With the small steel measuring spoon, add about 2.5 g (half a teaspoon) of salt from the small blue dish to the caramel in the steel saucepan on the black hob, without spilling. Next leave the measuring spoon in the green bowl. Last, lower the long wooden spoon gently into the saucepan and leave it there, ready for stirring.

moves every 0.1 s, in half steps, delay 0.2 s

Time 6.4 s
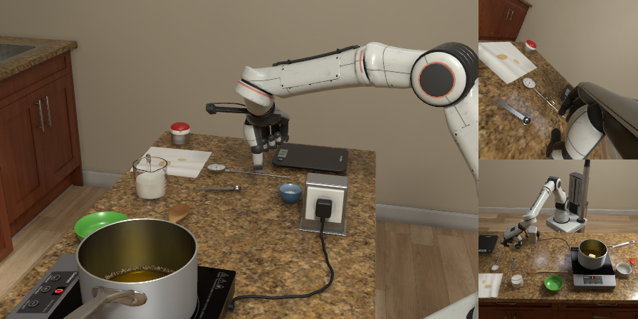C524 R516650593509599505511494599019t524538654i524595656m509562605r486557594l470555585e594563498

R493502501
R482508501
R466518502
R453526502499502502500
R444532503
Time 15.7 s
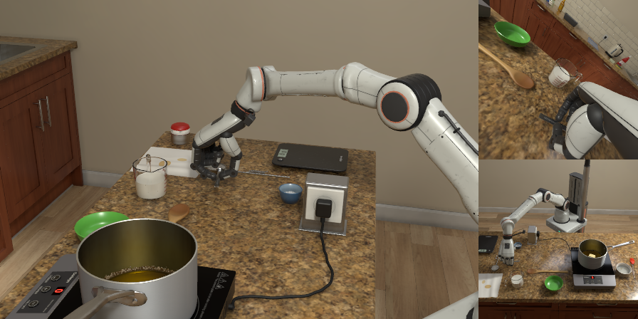C524 R488665596509600500401509513000t524550655i526576657m509561603r486558592l470555584e586584521

R508504497498472504500
R506506496497470505500
R506504496499470506500
R508506497499470506500
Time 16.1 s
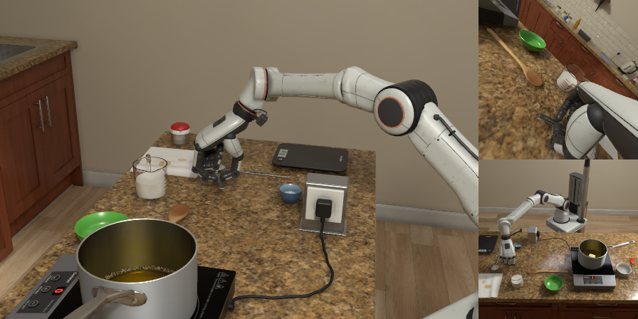C524 R488666595505600501401505491000t524550655i526576657m509561603r486558592l470555584e586589525

R508504497499470506500
R508506497499470506500
R509506495501468507500
R510508493501468507500
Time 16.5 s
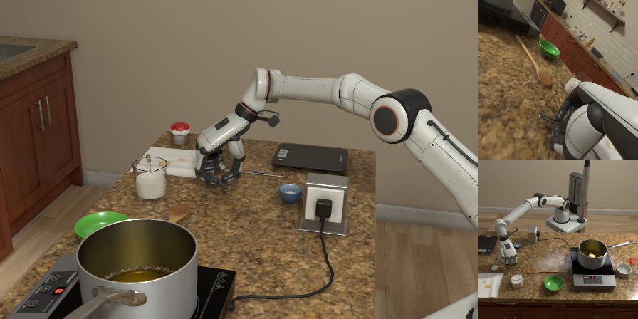C524 R489667595500600503405500467000t524550655i526576657m509561603r486558592l470555584e585595529

R510508493501468507500
R509510495500472504500
R508512497500478504500
R506512496501484503500
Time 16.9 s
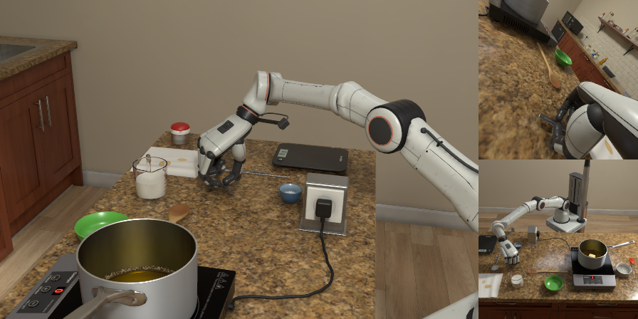C524 R490669594494600504415497448000t524550655i526576657m509561603r486558592l470555584e584600532

R506508496499490502500
R503506497
R503506497500500500500
R503502497
